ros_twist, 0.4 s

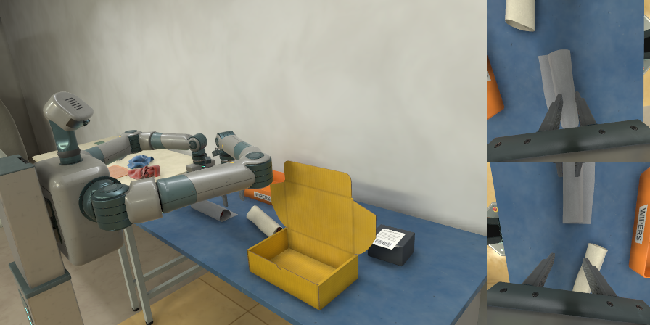R 616 -67 127, 0 0 -100, 99 -16 0, 70. L 619 149 90, 0 0 -100, -100 1 0, 30. Base. Camera -249 -1208 751, 61 73 -31, 74 -66 -11

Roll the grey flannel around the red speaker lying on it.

right_twist: {linear: {x: 0.000, y: 0.000, z: 0.000}, angular: {x: 0.00, y: 0.00, z: 0.00}}
right_gripper: {position: 0.070}
left_twist: {linear: {x: -0.060, y: 0.000, z: -0.042}, angular: {x: 0.00, y: 0.00, z: 0.00}}
left_gripper: {position: 0.030}
cmd_vel: {linear: {x: 0.000, y: 0.000}, angular: {z: 0.000}}
